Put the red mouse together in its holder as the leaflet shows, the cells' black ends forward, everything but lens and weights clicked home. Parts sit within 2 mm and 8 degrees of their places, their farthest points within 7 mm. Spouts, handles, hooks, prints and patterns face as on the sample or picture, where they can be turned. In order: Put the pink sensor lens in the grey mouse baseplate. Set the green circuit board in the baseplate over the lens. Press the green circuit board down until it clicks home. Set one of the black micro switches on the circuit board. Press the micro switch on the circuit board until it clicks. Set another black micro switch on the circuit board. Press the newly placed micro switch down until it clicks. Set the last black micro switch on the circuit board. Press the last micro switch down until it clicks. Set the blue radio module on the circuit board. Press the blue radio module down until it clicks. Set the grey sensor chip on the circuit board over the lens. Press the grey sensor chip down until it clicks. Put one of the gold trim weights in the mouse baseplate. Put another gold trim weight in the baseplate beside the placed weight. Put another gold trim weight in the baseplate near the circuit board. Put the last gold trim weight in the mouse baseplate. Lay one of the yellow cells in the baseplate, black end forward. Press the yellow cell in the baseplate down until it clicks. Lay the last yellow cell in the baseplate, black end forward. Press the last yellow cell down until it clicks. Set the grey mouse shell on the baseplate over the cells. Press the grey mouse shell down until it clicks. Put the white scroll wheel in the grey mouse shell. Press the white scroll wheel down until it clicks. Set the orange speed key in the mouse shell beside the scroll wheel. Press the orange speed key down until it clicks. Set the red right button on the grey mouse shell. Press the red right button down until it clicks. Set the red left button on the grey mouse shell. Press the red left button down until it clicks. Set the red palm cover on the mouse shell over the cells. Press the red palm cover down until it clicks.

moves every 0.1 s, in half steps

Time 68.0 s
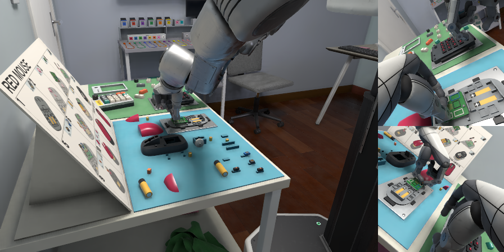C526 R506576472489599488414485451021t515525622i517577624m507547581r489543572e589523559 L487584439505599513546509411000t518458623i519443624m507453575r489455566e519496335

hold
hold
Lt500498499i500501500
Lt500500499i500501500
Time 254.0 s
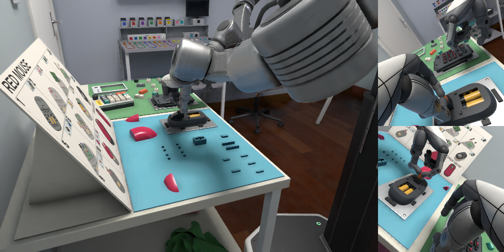C526 R507576472489599487414484451020t516526622i517576623m507547580r489543571e563495566 L492576437502598522546518413000t518459622i520441624m507453577r489457569e533511324

Lt500502500i500498500
L503498499i500498500
Lt499505500i499494500
Lt499504500m500500501r500500501
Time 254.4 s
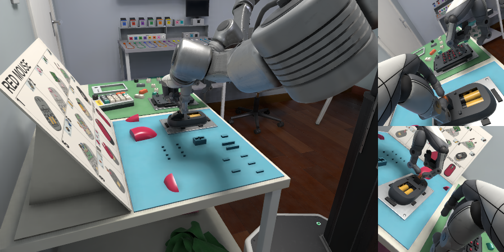C526 R507576472489599487414484451020t516526622i517576623m507547580r489543571e563495566 L492576437502598521546518413000t518461622i519438624m507453577r489457569e533511324

Lm500500502r500500502
hold
L501496498m500500502
L501492498
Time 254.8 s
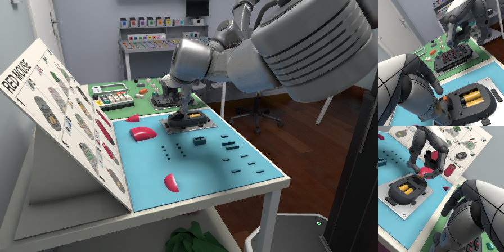C526 R507576472489599487414484451020t516526622i517576623m507547580r489543571e563495566 L492576437502598522546518413004t517464622i519434624m507453580r489457571e533511324

L503490499
L503488499
hold
L501494498
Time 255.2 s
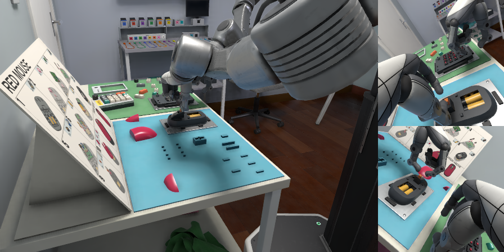C526 R507576472489599487414484451020t516526622i517576623m507547580r489543571e563495566 L492574437502598522546518413004t517464622i519434624m507453580r489457571e533510324

hold
hold
hold
L501494503t499504500i499496500
L501490505500502500500t499507500i499493500
